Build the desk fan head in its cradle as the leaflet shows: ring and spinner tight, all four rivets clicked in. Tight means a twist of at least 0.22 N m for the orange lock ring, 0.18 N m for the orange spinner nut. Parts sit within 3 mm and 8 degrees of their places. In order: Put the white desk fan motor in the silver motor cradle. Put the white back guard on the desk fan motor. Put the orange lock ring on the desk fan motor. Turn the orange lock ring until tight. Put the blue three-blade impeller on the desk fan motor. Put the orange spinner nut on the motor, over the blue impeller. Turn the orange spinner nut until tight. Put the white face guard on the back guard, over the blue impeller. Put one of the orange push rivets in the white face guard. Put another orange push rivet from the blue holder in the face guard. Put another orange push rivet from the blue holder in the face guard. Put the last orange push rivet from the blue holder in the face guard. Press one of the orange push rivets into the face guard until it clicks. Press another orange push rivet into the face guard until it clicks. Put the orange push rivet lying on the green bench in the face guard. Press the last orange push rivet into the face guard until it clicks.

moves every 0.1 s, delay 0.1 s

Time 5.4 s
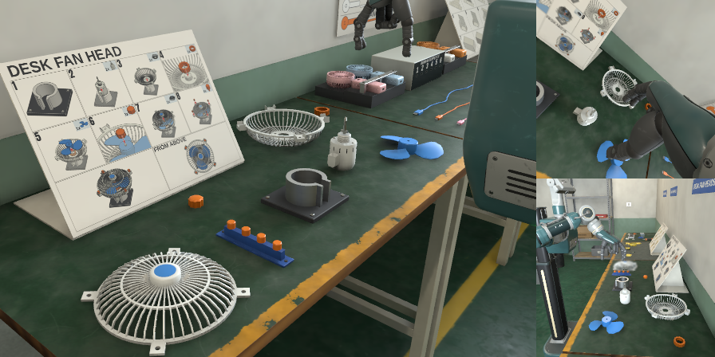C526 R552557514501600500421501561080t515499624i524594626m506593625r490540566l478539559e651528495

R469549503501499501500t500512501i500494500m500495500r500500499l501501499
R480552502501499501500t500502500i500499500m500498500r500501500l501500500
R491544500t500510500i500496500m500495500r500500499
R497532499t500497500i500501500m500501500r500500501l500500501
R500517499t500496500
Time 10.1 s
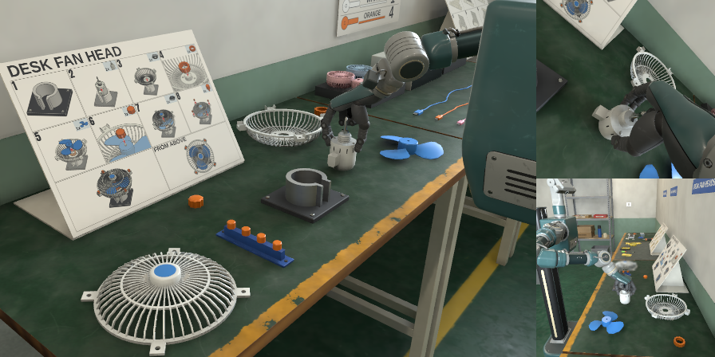C526 R542603517501600500420501560047t515516624i524578625m506578625r490540562l479539556e642535501

R497465493500493500500t505545483i498473493r500500497l500500498
R492456483500484500500
R486461474500474500500r500501497l500501498
R483477467500465500500
R480490463500461500500
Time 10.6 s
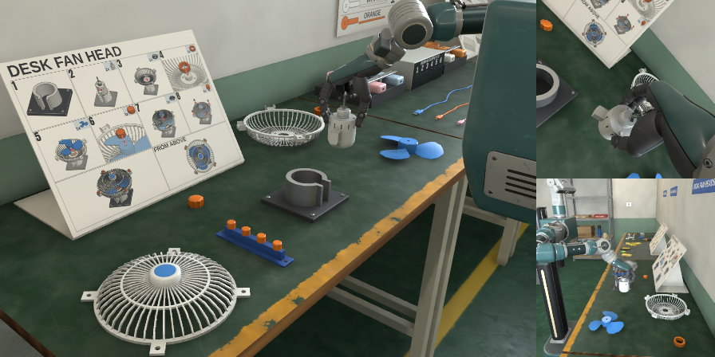C526 R538585509501600500406501534047t515515624i525578626m506578625r491540558l479540552e642533501

R480495462500460500500r499501499l500501499
R480496462500460500500e475500512
R480496462500459501500e470500512
R480495463500460501500r500502499l500501499e464504512
R481497463500461500500e460505512
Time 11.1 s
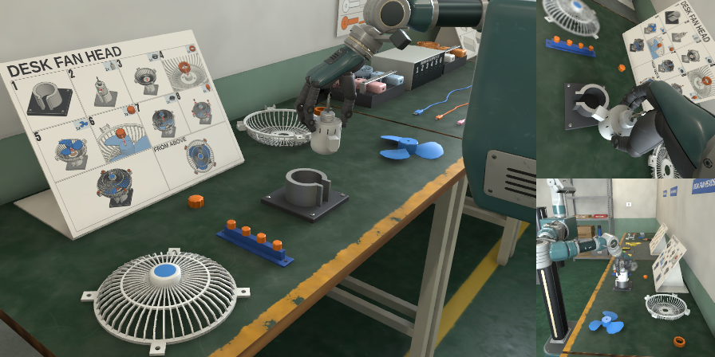C526 R526583489500600500408500460047t515515624i525578626m506578625r490542556l478541551e626535507

R484499468500466500500
R488503476500475500500
R493504485500485500500
R498502493500493500500
R500500497
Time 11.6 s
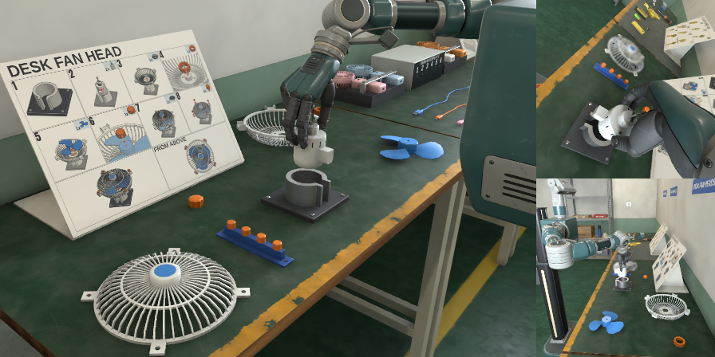C526 R519584477500600500437500422047t515515624i525578626m506578625r490543556l478542551e612537510

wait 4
R500499499
hold
hold
R499507499500500499500t506546484i496473493e500499500
R498515500e498500500
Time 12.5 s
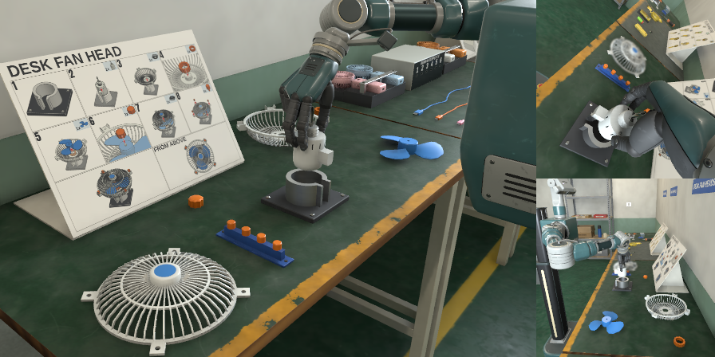C526 R519585477500600500437500422047t515515624i525578626m506578625r490543556l478542551e612537510

R498518500500500499500e498503500
R500517499e498508499
R500515499e500508499
R500515499e499506499
R501514499e500506499
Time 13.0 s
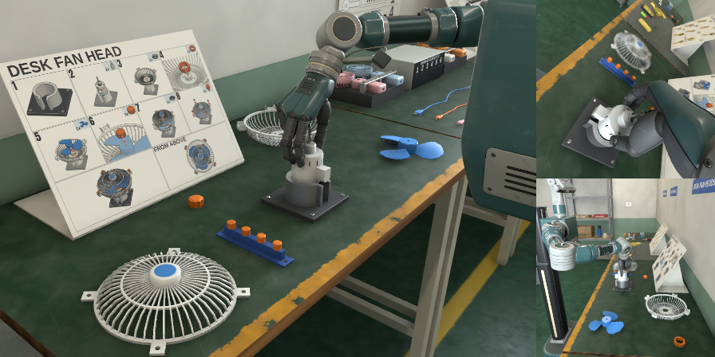C526 R519595478502600500437501422047t517515625i524578626m506577625r490543556l478542551e611540510

R500512498e501503500
R500508498
hold
hold
Rt504546483
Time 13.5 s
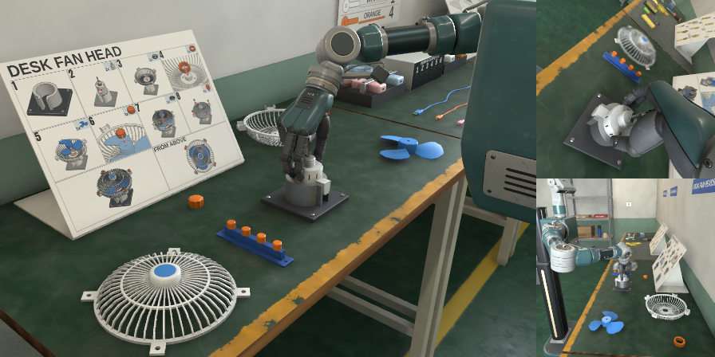C526 R519599478502600500437501422047t516515625i524578626m506577625r490543556l478542551e610541510

hold
R500500498
R500502498
R500504498
R500503499
R500499499
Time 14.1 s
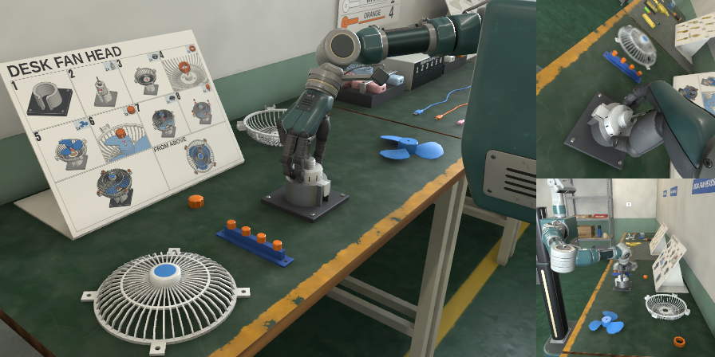C526 R519600478501600500437501422047t516515624i524578626m506577625r490543556l478542551e610541510

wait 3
Rt503546483
hold
Rt502542487i497476494m500481494
Rt501520496i499489498m500491498
Rt501500500i501500500m500499500
Rt501499500i500501500m500501500
Rt500499500i500502500m500501500
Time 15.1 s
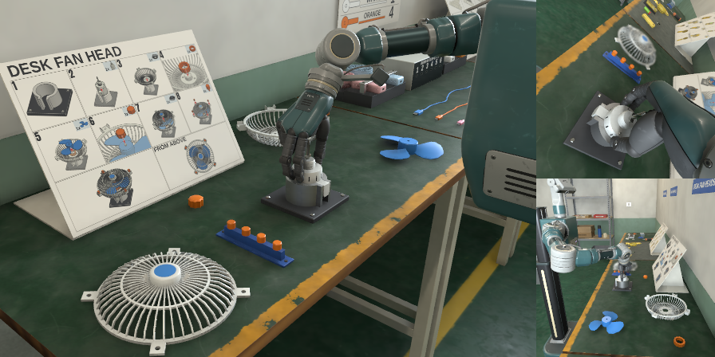C526 R519600478501600500437501422052t516512624i524579626m506579625r490543556l478542551e610541510

R501493499t500499500i500502500m500502500
R501482499t500497500i500504500m500504500
R500469498t500492500i500508500m500510500r500498504l500498504
R500460498t500490500i500512500m500513500r500499504l500499503
R500460498500500501500t499494500i500507500m500508500r500498507l501498505
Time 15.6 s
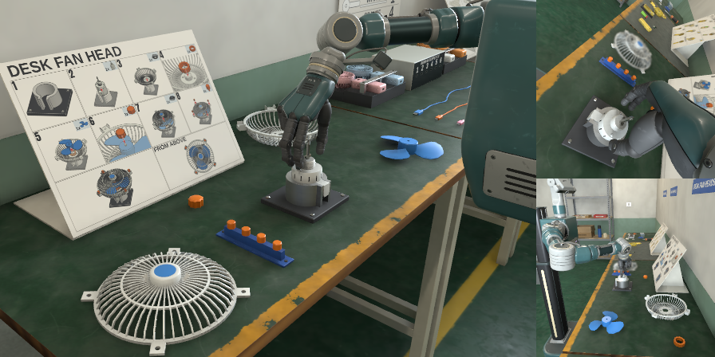C526 R519586478501600500437500422073t516503625i524591626m506591626r490542559l478541554e611538510

R501468498i500502500m500501500r500499504l501499503
R501480499t499501500r500500503l500500503
Rt500501500r500500502l500500503
Rr500500502l500500502
Rr500500502
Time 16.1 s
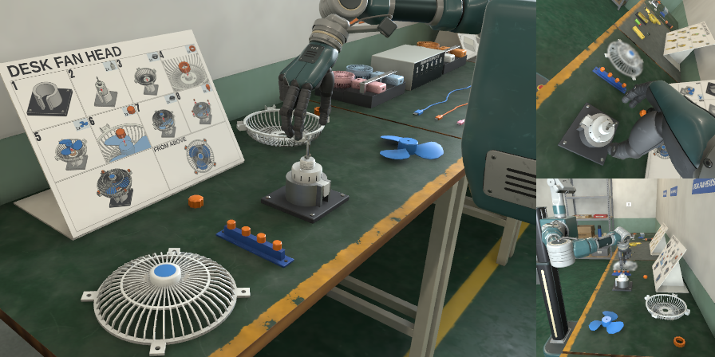C526 R519579478500600500437500422073t515503624i524591626m506590626r490541565l478540558e611535510

Rr500500502l501500501
B499497503
B498490510
B495480519
B493471527
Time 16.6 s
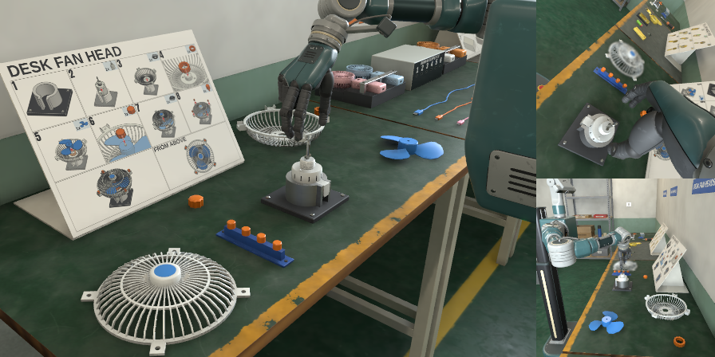C526 R520579478501600500440500420073t515503624i524591626m506590626r490541566l479539559e611535514

B492464533
B491458539
B490454543
B490453545
R500499498 B491453545
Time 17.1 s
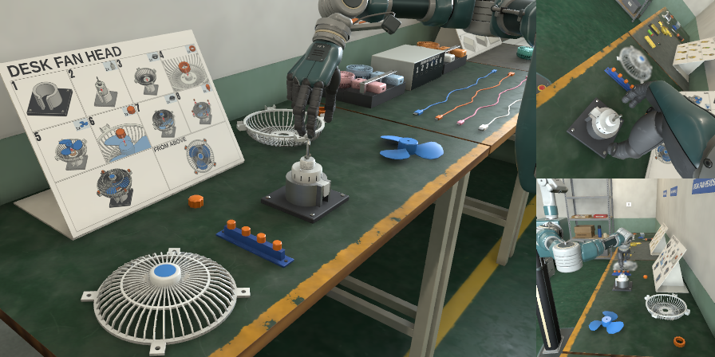C526 R524579483500600500452500412073t515503624i524591626m506590626r490541566l479539559e609535531

B491454543
B491458540
B492464535
B494471528
B495479520
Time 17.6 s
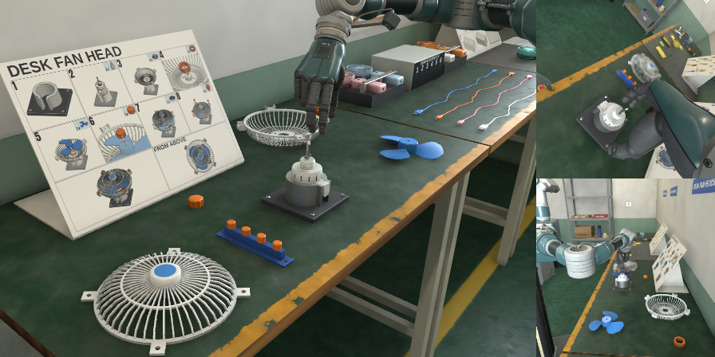C526 R527579487500600500465500406073t515503624i524591626m506590626r490541566l479539559e604535547

B497488511
hold
hold
hold
hold
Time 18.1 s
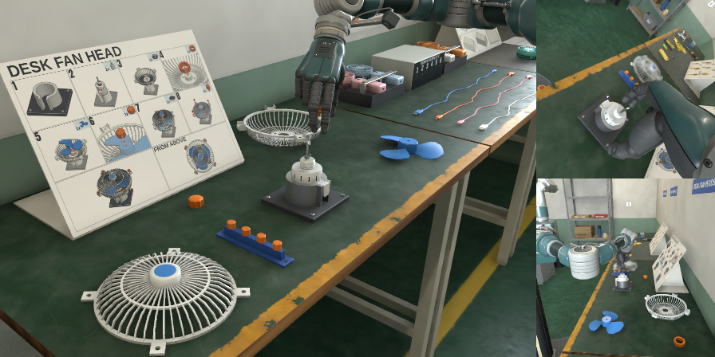C526 R527579488501600500467500406073t515503624i524591626m506590626r490541566l479539559e603535550

hold
hold
hold
hold
R502498511500504500500t500504500i500497500m500496500
R503498525500508501500t500510500i500492500m500490500
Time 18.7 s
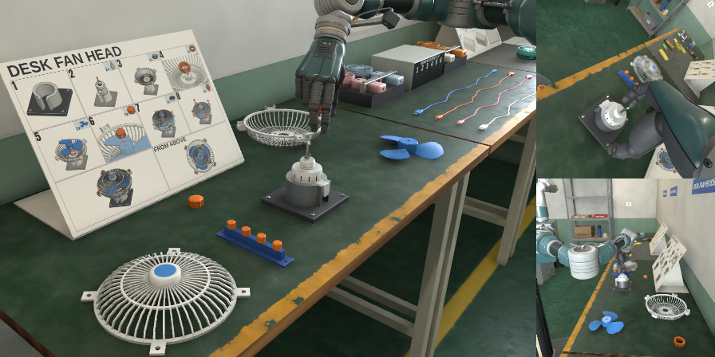C526 R527579490501600500464500407071t515504624i524590626m506589626r490541566l479539559e605535550

R505502540500513501500t500511500i500490500m500488500
R506508549500516500500t500511500i500490500m500489500
R506511554500518500500t500503500i500491500m500494500
R506512555501518500500t500502500m500496500
R506510556501519500500t500503500
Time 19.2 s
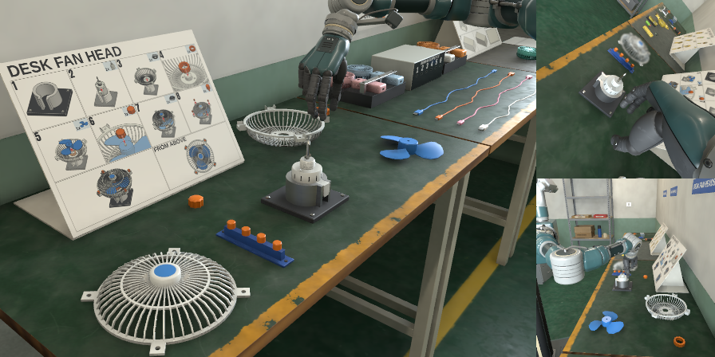C526 R531583517500600500439500421044t515516625i524575626m506575626r490541566l479539559e623535552

R506508556501519500500t500499500
R506504556500519500500t500506499i499496499m500497499r500500499
R506501556500518500500t500502500i500500499m500500499r500499500
R507499557501518500500i500501500m500501500
R507500556501519500500
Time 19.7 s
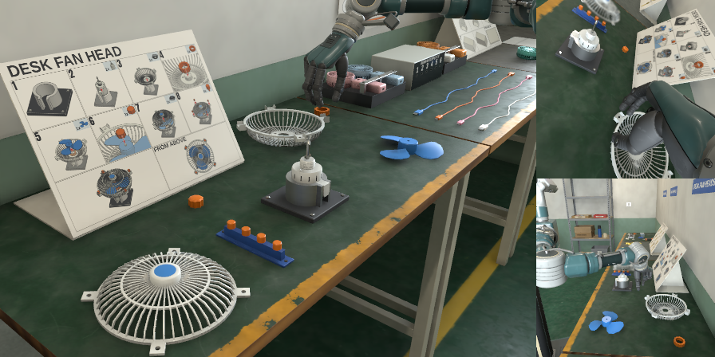C526 R534586545500600499417500444038t515520624i524573625m506573625r490540566l479539559e633533551

R506506554501518500500
R505513548501516500500
R503520531501511500500e498501501
R502522514501505500500e497500501
R501513503
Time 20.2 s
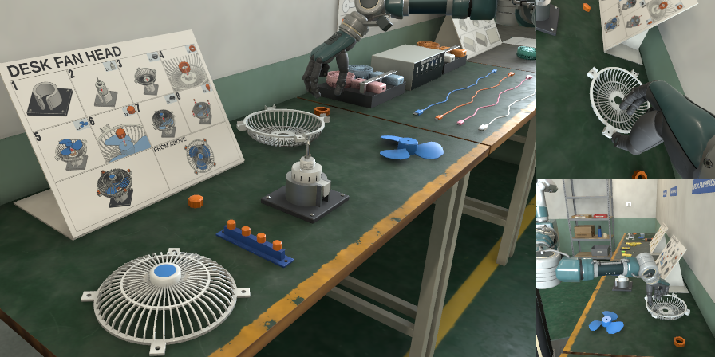C526 R537594569500600500405500469040t515519625i524575626m506574625r490540566l479539559e634533551

R501504500
hold
hold
R500499498500501500500
hold
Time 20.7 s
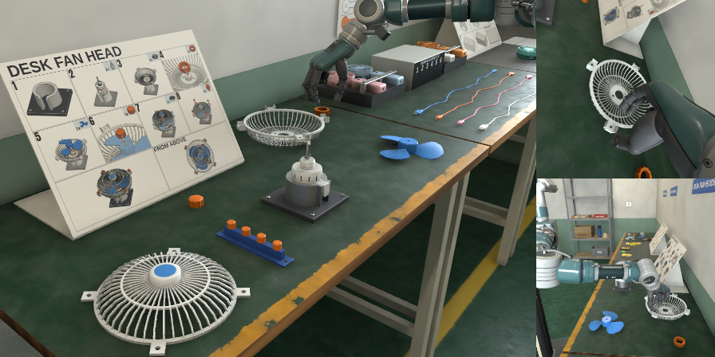C526 R537595569500600500405500469040t515519625i524575626m506574625r490540566l479539559e634533551

R500503499
R500511499
R499518499
R499523500
R500522500500500501500
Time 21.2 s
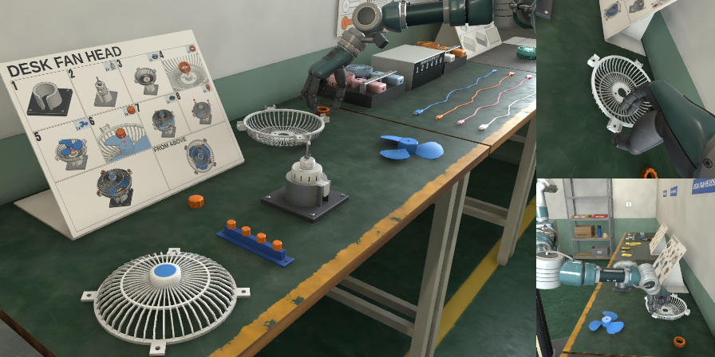C526 R536602570500600500405500470040t515519625i524575626m506574625r490540566l479539559e632535551

R501518499
R501511498
hold
R500500499500500500500
hold
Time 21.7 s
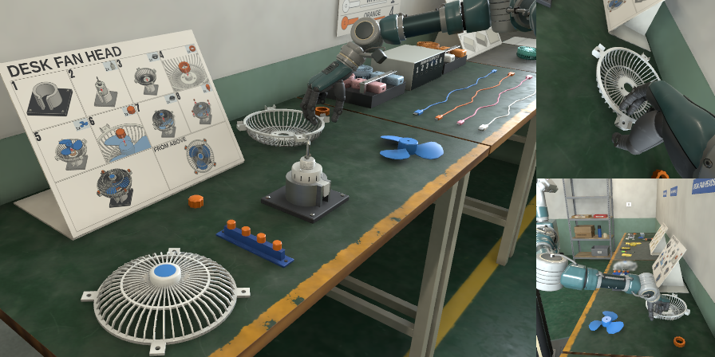C526 R536608570500600500405500470040t515519625i524575626m506574625r490540566l479539559e631536551

hold
hold
hold
R501498498
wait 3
Rt500506500i500494500m500495500
hold
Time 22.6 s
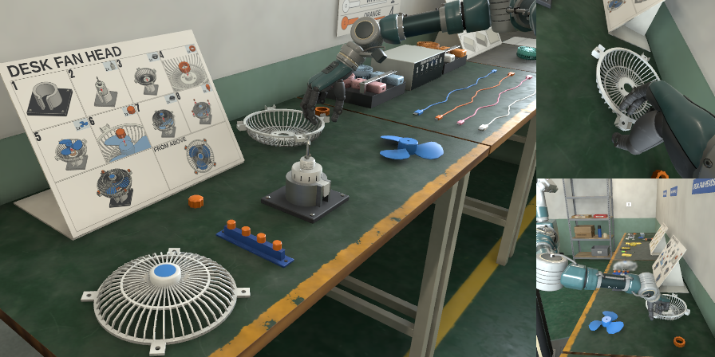C526 R536607570500600500405500470037t515520625i524573626m506573625r490540566l479539559e631536551

Rt500505500i500494500m500495500
Rt500505500i500494500m500495500
Rt500504500i500494500m500495500
Rt500505500i500496500m500495500
Rt499500500i500500499m500494500
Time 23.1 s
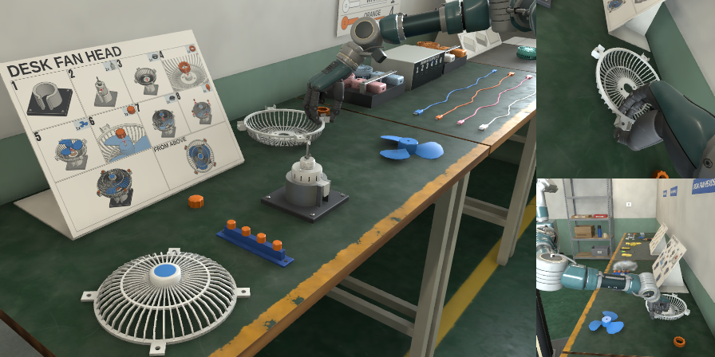C526 R536607570500600500405500470023t515527625i524565625m506564626r490540566l479539559e631536551

R501499499t500509497i499494498m500496498r500500499
Rt502527490i498485495m500489494r500500497l500500498
Rt505541480i497479492m499482490
Rt506543478i496477491m499480490r500500497l500500497
Rr500500497
Rm499480490r500500497l501501498
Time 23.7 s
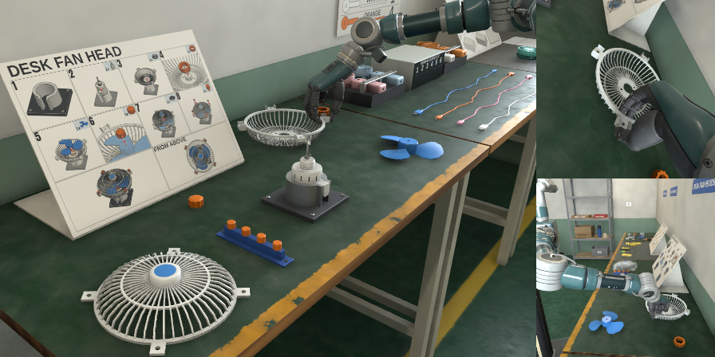C526 R536607570500600500405500470018t515530624i522563625m507563625r490540562l479540556e631536551

Rr500500497l501501498
Rr500500497l500501498
R501493498500500501500
R501482498499500504500r500501498l500500498
R501469498499500505500
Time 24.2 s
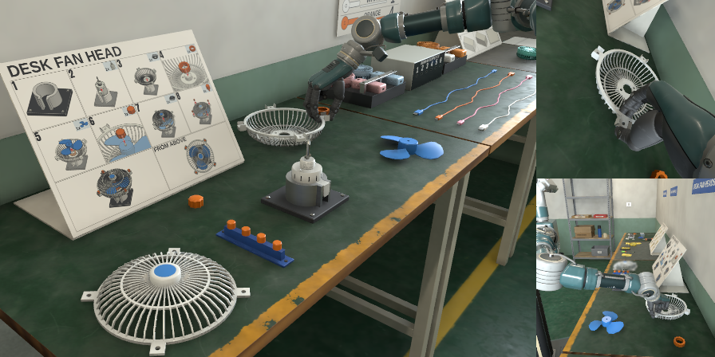C526 R536604570497600499405497470018t515531624i521564625m507564625r491540558l479541553e633535551

R500458496499498503500i499476490r499501498l500501498
R499452492500496501500
R497452487500494500500
R496456481500490500500i495477491m497478489r500502499
R493462472500484500500
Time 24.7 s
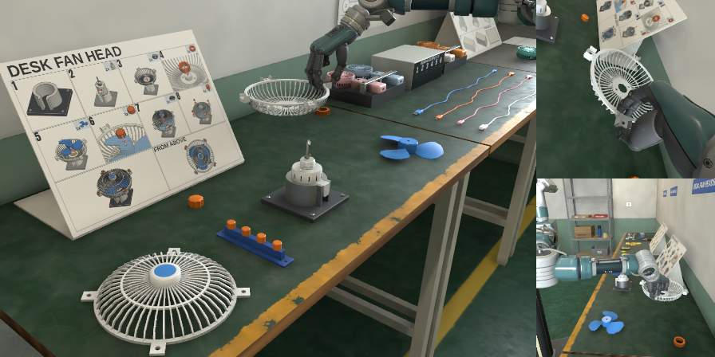C526 R534579563495600498410494457018t514531624i526563625m508565626r490542556l478542551e635532551

R491472464500480500500
R489482458499476500500
R489490455499474500500e475501502
R488494454500474500500e473500501
R488494453500474500500t509541479m497477488e469501500
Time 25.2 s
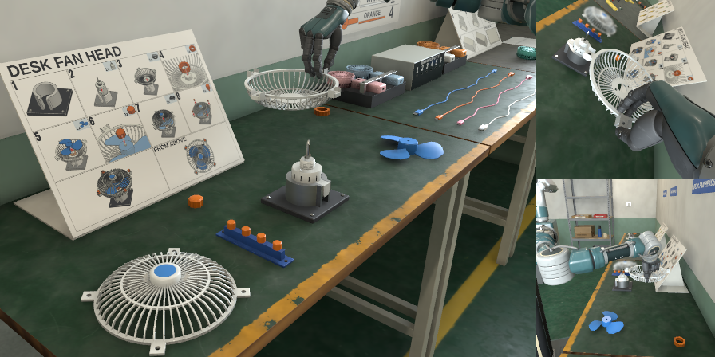C526 R528572541496600496438494422018t514531624i526563626m508565626r490542556l478542551e623532552

R488495453500474500500e466501499
R489495453500474500500e465502497
R489495453499474500500m493476487
R488496453499474499500
R488497453500474500500t509541479
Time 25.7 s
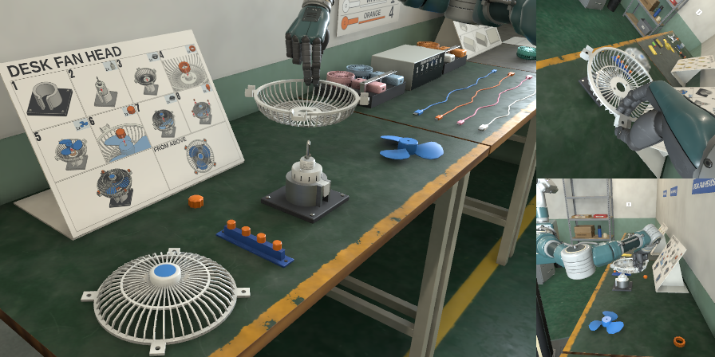C526 R521569516499600494483494402018t515530624i527562625m512564625r490542556l478542551e603534550

R490500458500476500500
R492504466499481500500
R495505478499488500500
R499503490t509541478i493478490
hold
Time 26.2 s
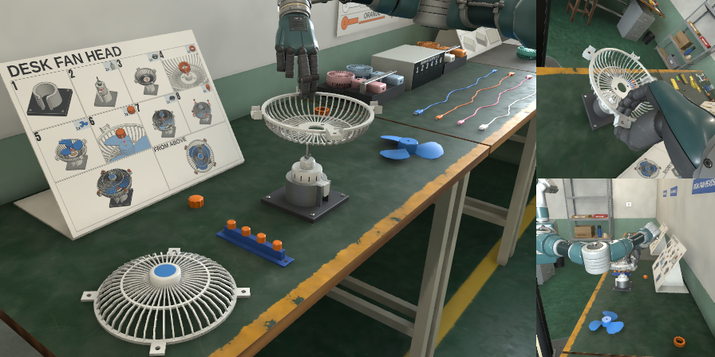C526 R517571503501600494507494400018t517530624i526563626m511564625r490542556l478542551e590536545

hold
hold
R499503499499497499500t501541478i498475489m495481489
R498507499498495499500
R498510498498494499500t498541479i496476490e492503496
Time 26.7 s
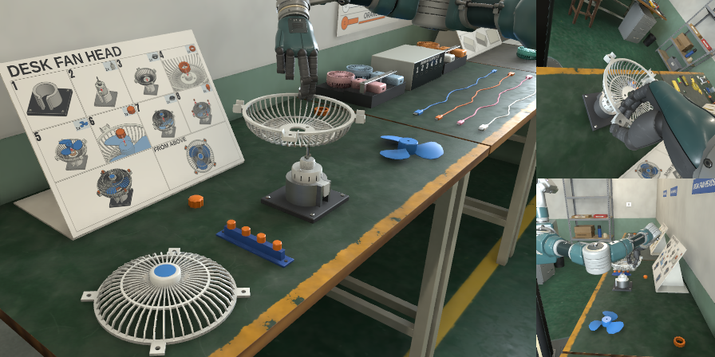C526 R517573504502600492511492401018t523529624i528563625m511561624r490542556l478542551e588537545

R499512499499495500500i493478491e494502497
R499514499499497500500
R500516499
R501515499
R501513499
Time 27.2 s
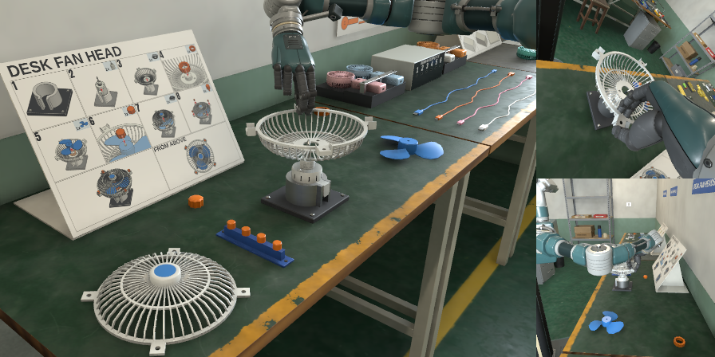C526 R516581504503600491516491402018t520529624i526563625m511562624r490542556l478542551e587539544

R501507499
hold
hold
R501500498500501501500
R501501498500502502500
R501503498500502503500
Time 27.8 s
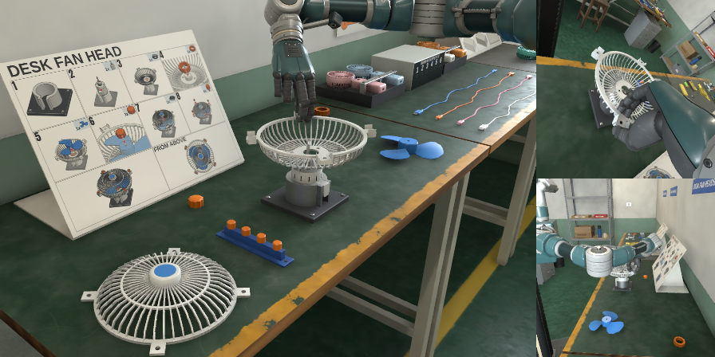C526 R516583503501600491514491401018t519529624i526563625m511562624r490542556l478542551e588540544

R501505498499502503500
R500507499
R501509500
R501511499
R501510499
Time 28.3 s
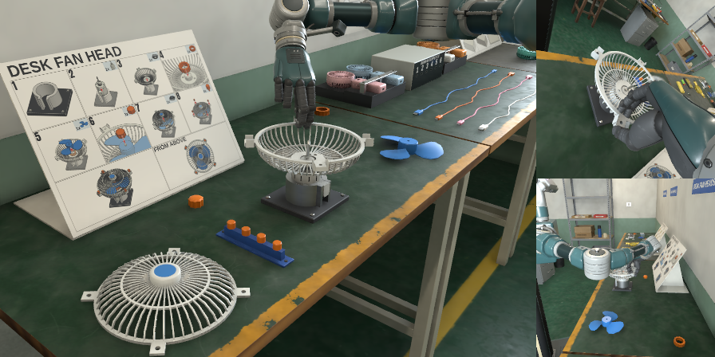C526 R516587503498600490513491401018t519529624i526563625m511562624r490542556l478542551e590542545

R500505499
R501501498
hold
R501499499
Rt502533486i496484494m494483491
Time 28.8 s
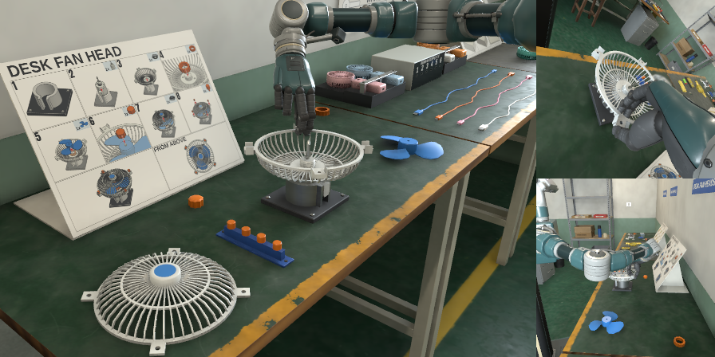C526 R516589503498600490513491401018t519529624i526563625m511562624r490542556l478542551e590543544

Rt500512497i498495499m498494498
Rt500499500i500501500m501500500
Rt501499500i501501500m503501500
Rt500499500i501502500m501502500
R501500499501500500500t500499499m501502499
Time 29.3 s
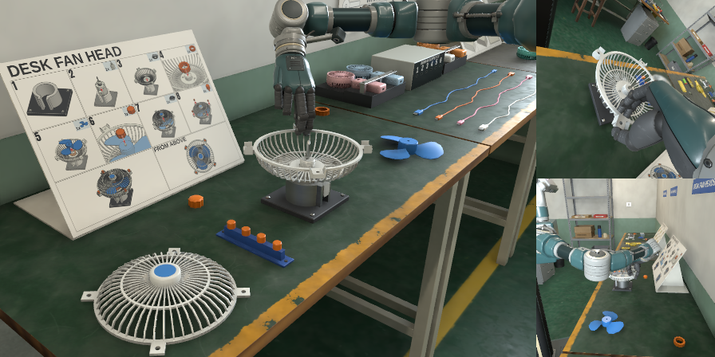C526 R516589503498600490513491401023t520526624i527565626m511564625r490542556l478542551e590543544

Rt499496499i500505499m500505499r500499501l500499501
Rt497493500i498507500m498508501r500497503l500500503
Rt497495501r500498506l500498505
R501497499t497498501i498503500m497504501l500499503
R502487499501501500500t498495500i499506500m497507500r500500503l501498504
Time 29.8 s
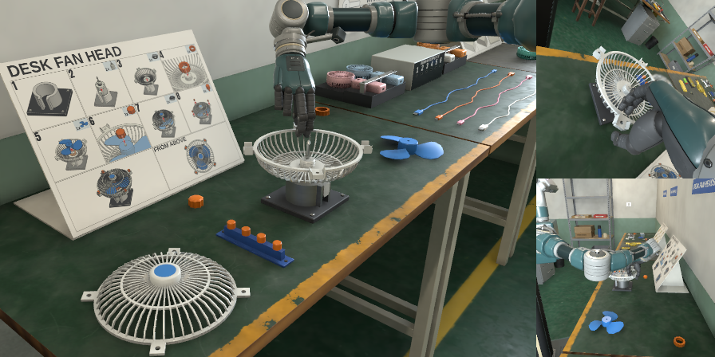C526 R516589503498600491513491401037t516520625i525573626m509572625r490540561l478540556e590543544

R503475502503502500500t499492500i499509500m498509500r500500502e502487503
R508469514505507499500t499493500r500500502l501499503e512482507
R512471527507514498500r500500502e523483510
R514488543505524498500r500500502e534491512
R513505554502532499500r500500502e543497512
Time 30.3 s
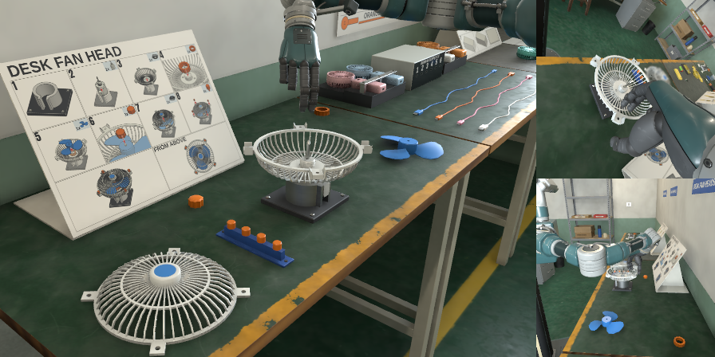C526 R522578519500600500485500401054t515513625i524581626m507581625r490540565l479539559e599536549

R512515559500536500500e546499510
R512516559500536500500
R513515559500536500500
R513512559500536500500
R513510560501536500500
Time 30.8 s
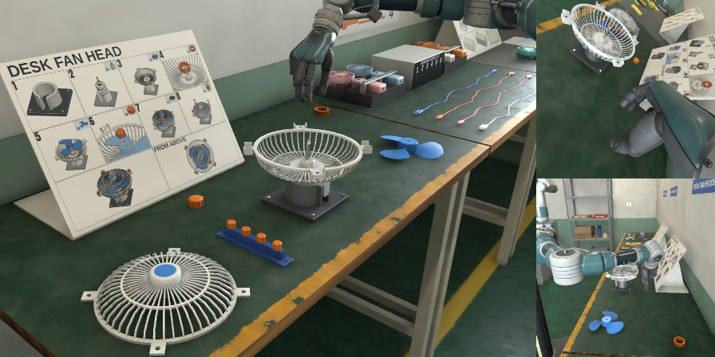C526 R529586552501600499426500433054t515512625i524581626m507581625r490540566l479539559e621535552

R512508560501536500500
R512505560501537501500
R513502560501537501500
R513501560501537500500
R512503560500536500500
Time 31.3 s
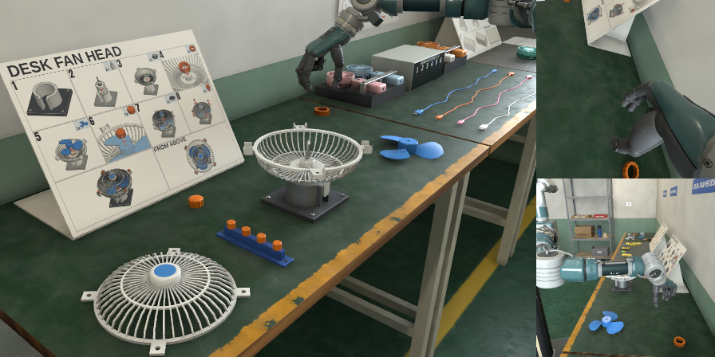C526 R535588582500600499401500490054t515512625i524581626m507581625r490540566l479539559e632534551

R511512556500534500500e498500500
R510521550501531500500e494501500
R506526532501521500500
R503526515501510500500
R501517504501504500500
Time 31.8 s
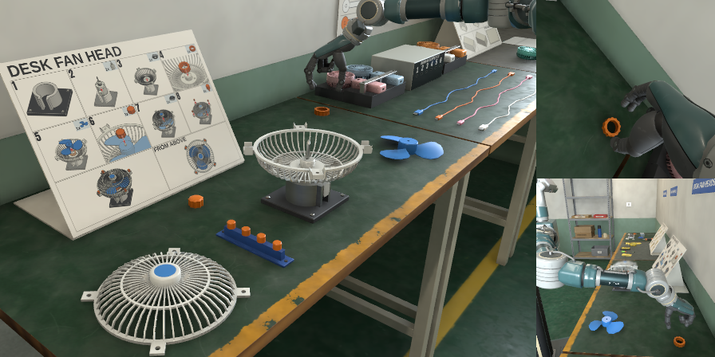C526 R540599604500600499406500535054t515512625i524581626m507581625r490540566l479539559e629535551

R500505499501501500500
hold
hold
R499506500
R498514503501499500500
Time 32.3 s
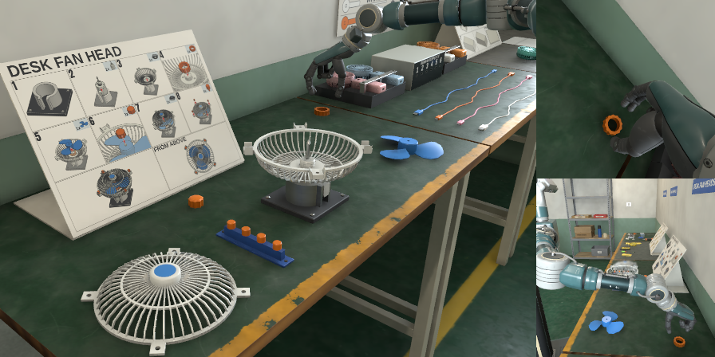C526 R540602605500600500407500536054t515512625i524581626m507581625r490540566l479539559e628536551

R498520503
R498522502
R499519500
R500514500
R501507499
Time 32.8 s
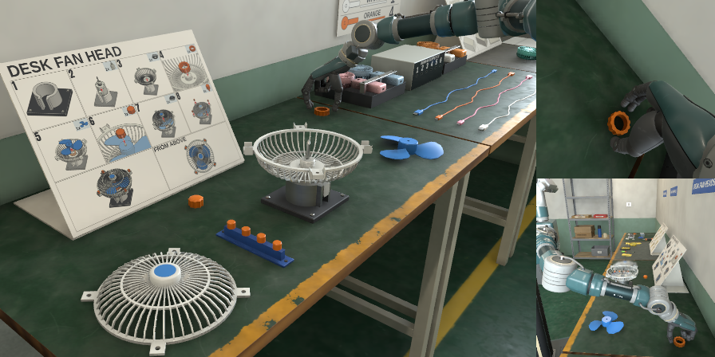C526 R539613607500600500406500535054t515512625i524581626m507581625r490540566l479539559e624540551

hold
hold
hold
Rt500505500i500495500m500495500
hold
Rt500505500i500495500m500495500
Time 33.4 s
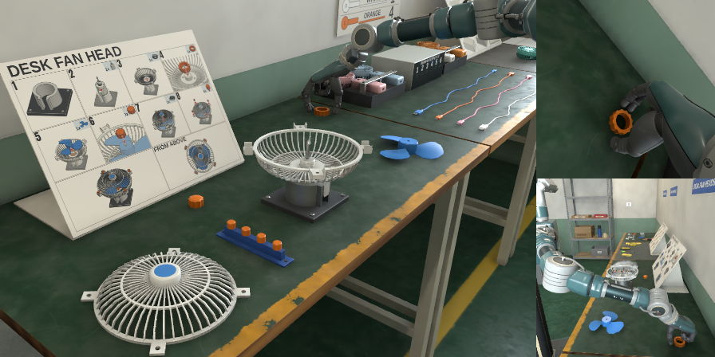C526 R539613607500600500406500535049t515515625i524579626m507578625r490540566l479539559e624540551

Rt500504500i500494500m500495500
Rt500504500i500494500m500495500
Rt500504500i500494500m500495500
Rt500500499i500494500m500495500
Rt500504499i500497499m500498499
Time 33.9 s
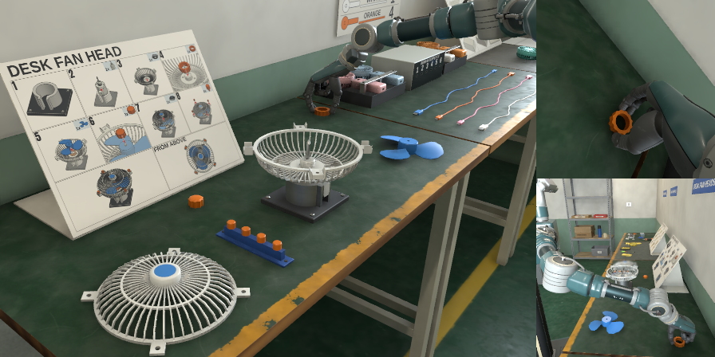C526 R539613607500600500406500535037t515519625i524571626m507572626r490540566l479539559e624540551

Rt501512498i499496498m499496498r500501498l500501499
Rt502520496i499494498m499494497r500500497l501500497
Rt502520496i499491498m500493498r500500497l501500497
Ri499490498m500492498r500500497l501500497
Rt501518496r500500497
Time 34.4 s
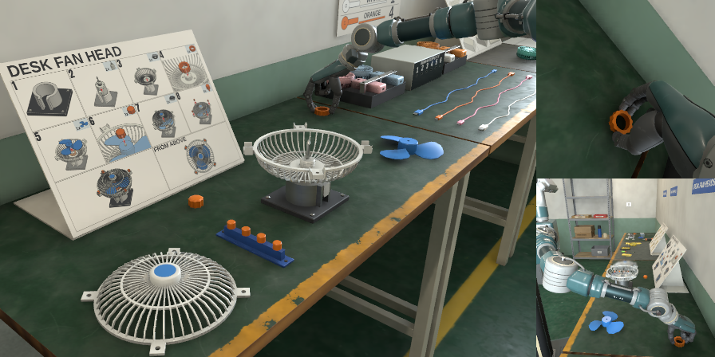C526 R539613607500600500406500535034t515521624i524571625m506571625r490540563l479539556e624540551

Rr500500497l500500498
Rr500500497l500500498
R500491498
R500476497500499500500r500501498l500501498
R500460492500496500500
